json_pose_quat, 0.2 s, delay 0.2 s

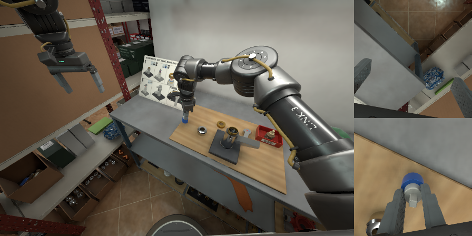R 629 -71 74, 0 0 -100, 99 12 0, 22. L 543 327 309, 0 0 -100, 0 100 0, 110. Base. Camera 133 -3 541, 72 -3 -70, -4 -100 0
{"right": {"position": [0.629, -0.071, 0.074], "rotation": [0.001, 0.661, 0.750, 0.000], "gripper": 0.022}, "left": {"position": [0.543, 0.327, 0.309], "rotation": [0.001, 0.000, -1.000, 0.000], "gripper": 0.110}, "base": [0.000, 0.000, 0.000]}

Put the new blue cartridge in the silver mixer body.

{"right": {"position": [0.595, -0.110, 0.151], "rotation": [0.000, 0.810, 0.587, -0.002], "gripper": 0.011}, "left": {"position": [0.542, 0.327, 0.309]}}
